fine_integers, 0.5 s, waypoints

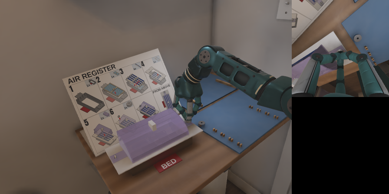R 368 100 81, -2 5 -100, -82 -57 -1, 0, tips 0 -7 147, 6 4 147, -4 2 147. Base. Camera -157 422 525, 83 -27 -49, -37 -92 -12
36836,10034,8078,-27570,14341,551,0,0,-732,14701,609,352,14680,-408,235,14745,0,0,0

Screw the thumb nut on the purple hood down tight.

36905,9915,8977,-30542,5335,254,2968,0,1274,13544,-2308,-1358,12368,2675,-1555,12179,14,0,-4
